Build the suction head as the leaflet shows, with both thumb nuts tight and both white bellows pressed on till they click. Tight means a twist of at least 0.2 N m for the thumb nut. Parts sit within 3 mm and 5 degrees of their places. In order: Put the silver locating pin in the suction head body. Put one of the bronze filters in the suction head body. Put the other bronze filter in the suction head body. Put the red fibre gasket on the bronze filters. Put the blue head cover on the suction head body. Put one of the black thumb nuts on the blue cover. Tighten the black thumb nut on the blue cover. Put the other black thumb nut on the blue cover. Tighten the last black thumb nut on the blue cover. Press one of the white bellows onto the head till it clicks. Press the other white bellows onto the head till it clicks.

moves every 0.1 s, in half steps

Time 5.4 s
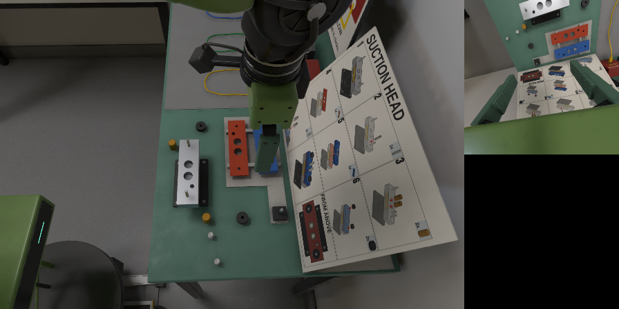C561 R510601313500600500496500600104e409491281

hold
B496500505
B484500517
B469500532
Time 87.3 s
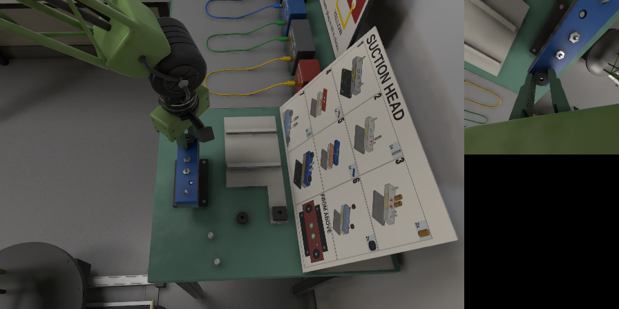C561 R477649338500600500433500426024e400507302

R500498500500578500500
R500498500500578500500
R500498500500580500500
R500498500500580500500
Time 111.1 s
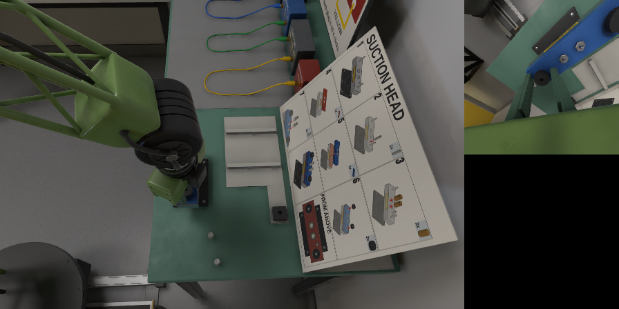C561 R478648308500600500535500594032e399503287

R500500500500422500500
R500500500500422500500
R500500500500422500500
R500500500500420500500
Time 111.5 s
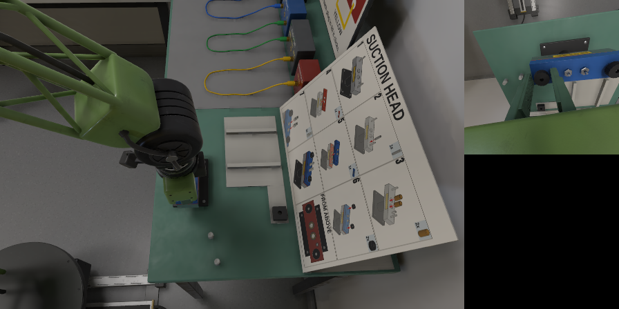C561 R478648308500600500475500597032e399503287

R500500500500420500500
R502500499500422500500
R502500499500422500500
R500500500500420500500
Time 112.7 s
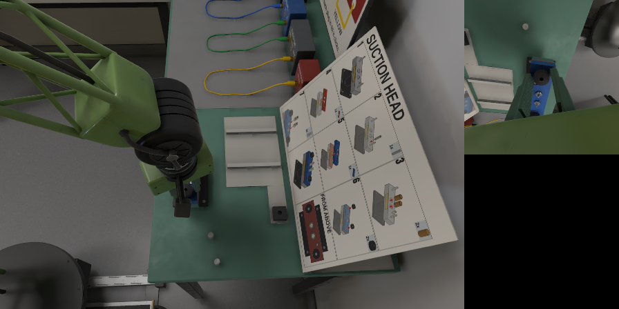C561 R478648308500600500410500457032e399503287

R499500498500422500500
R498500501500422500500
R500500500500420500500
R503500500500420500500
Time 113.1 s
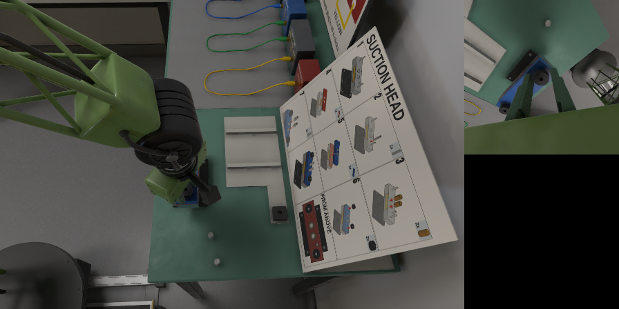C561 R478648307500600500457500410032e399503287

R500500500500422500500
R500500500500428500500
R500500500500454500500
hold
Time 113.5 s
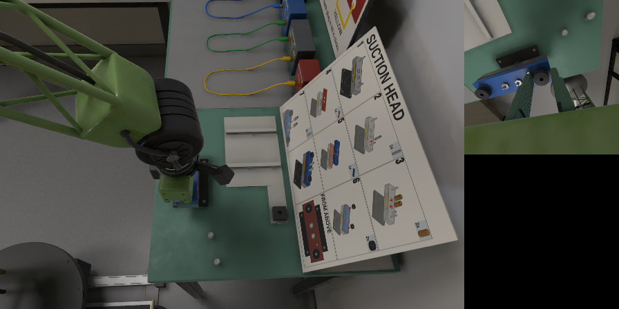C561 R478648307500600500499500400032e399503287

hold
hold
R500500500500500500468
hold
hold
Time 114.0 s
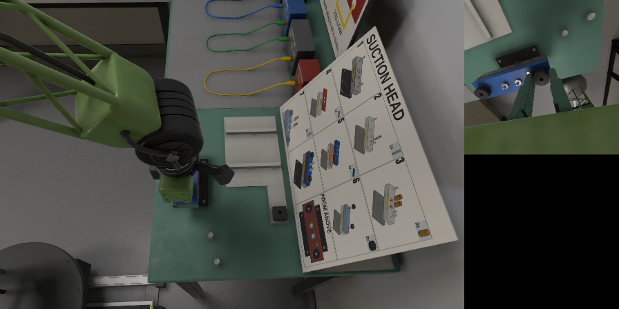C561 R478648308500600500499500400025e399503287

hold
hold
hold
R499498498500518500500
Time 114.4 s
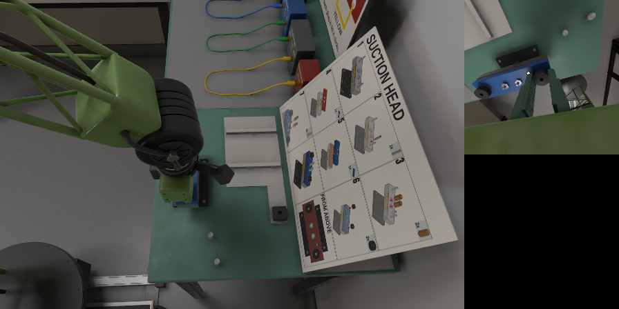C561 R478648308500600500499500400024e399503287

R499498498500552500500
R499498498500574500500
R500498500500578500500
R500498500500580500500
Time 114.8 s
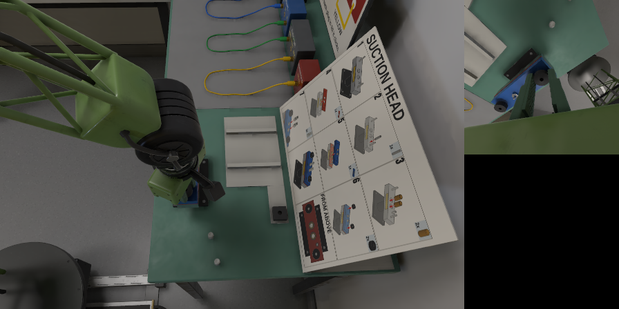C561 R478648308500600500453500412024e399503287

R500498500500580500500
R499498498500580500500
R499498498500578500500
R500498500500578500500
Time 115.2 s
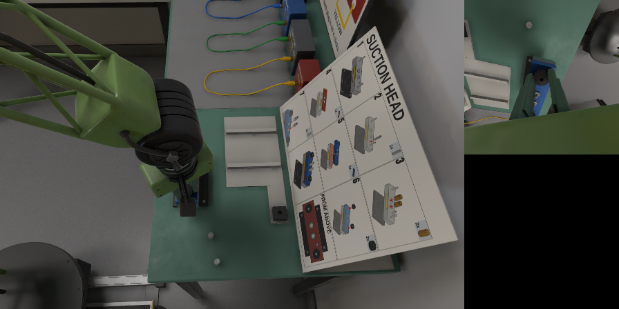C561 R478648308500600500411500455024e399503287

R500498500500580500500
R500498500500580500500
R500498500500578500500
R500498500500578500500
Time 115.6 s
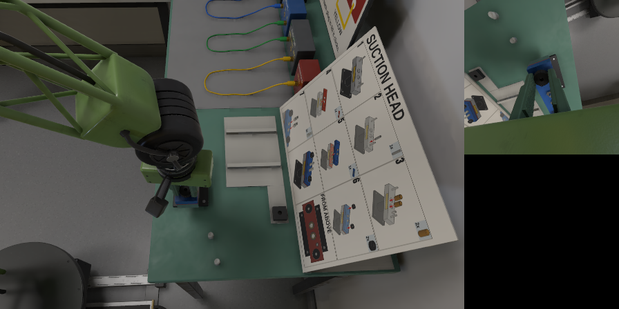C561 R478649308500600500401500515024e399503287

R500498500500580500500
R500498500500580500500
R500498500500578500500
R500498500500578500500
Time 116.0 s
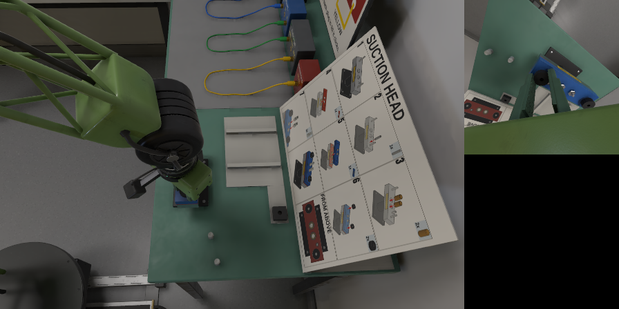C561 R478649308500600500422500563024e399503287

R500498500500580500500
R500498500500580500500
R500498500500578500500
R500498500500578500500
